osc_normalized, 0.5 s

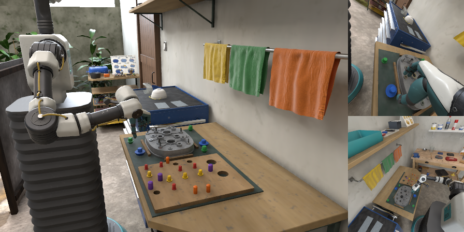R 346 -226 116, 3 6 -100, 52 85 7, 60, tips 15 9 124, 24 82 126, 6 85 125, -10 40 66, -22 39 60. Base. Camera 234 -1315 535, 24 92 -31, 97 -25 -2

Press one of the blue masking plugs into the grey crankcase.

[-0.001, 0.000, -0.243, -0.006, -0.005, 0.078, 0.29, 0.000, 0.058, 0.000, 0.000, -0.051, 0.001, 0.000, -0.065, 0.000, 0.000, 0.000, 0.000, 0.000, 0.000, 0.000, 0.000, 0.000, 0.000]
